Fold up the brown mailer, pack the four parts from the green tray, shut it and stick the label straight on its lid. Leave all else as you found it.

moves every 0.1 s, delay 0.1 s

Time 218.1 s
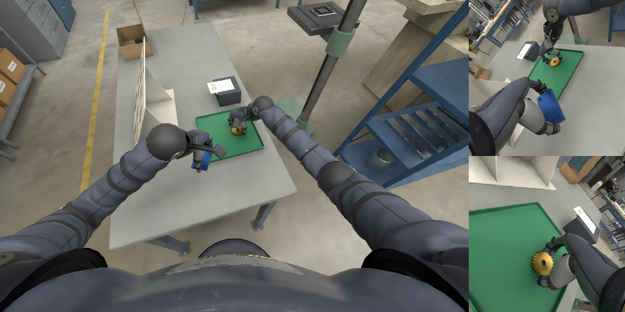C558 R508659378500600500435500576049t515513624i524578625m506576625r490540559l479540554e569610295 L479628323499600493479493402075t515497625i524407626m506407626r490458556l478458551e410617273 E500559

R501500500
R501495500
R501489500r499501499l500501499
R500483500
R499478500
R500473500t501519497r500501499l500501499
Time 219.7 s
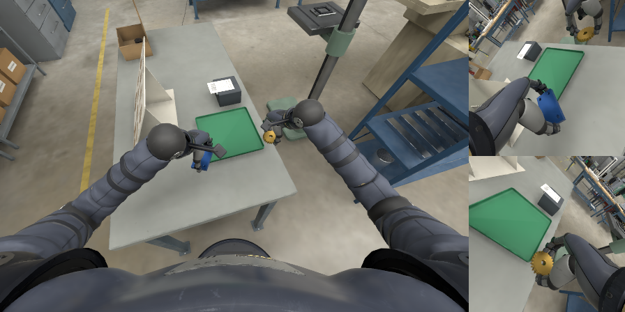C558 R543635347500600497474503597049t515513624i524578626m506576625r490542556l478542551e604615270 L479628323499600493479493403075t515497625i524407626m506407626r490458556l478458551e410617272 E500559

R540486465497514499500e531490472
R534488471498512499500
R527491477498510499500
R520493483498507500500
R513496489499505500500
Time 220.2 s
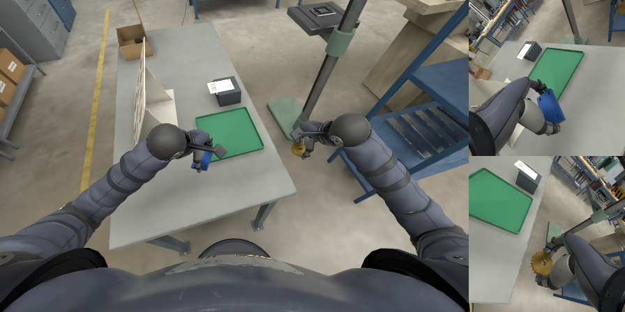C558 R562629331500600494497506600049t515513624i524578626m506576625r490542556l478542551e616610257 L479628323499600493479493403075t515497625i524407626m506407626r490458556l478458551e410617273 E500559

R505498495
hold
hold
hold
B499500502
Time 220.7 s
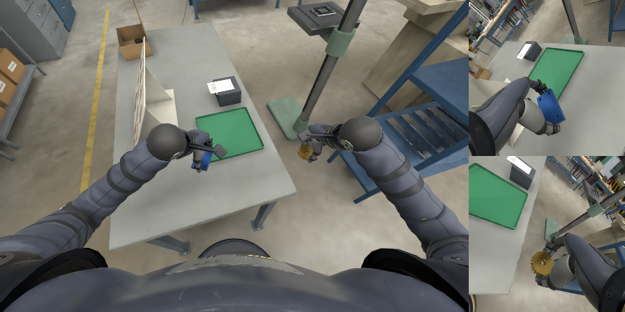C558 R564628329500600493500507600049t515513624i524578626m506576625r490542556l478542551e617609256 L479628323499600493479493402075t515497625i524407626m506407626r490458556l478458551e410617272 E500559

B494500509
B488500519
B482499530
R498498498 Lt500483500i500509501m499509499 B476499540
L498499498 B470499547
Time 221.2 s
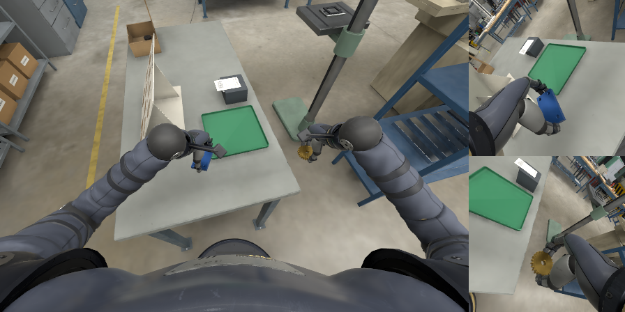C558 R564628329500600493500507600049t515513624i524578626m506576625r490542556l478542551e616609256 L479628323499600493479493403075t515497625i524407626m506407626r490458556l478458551e409617269 E500559

B465498555
B461498563
B457497568
B454497572
R500499499 L499499499 B452497575
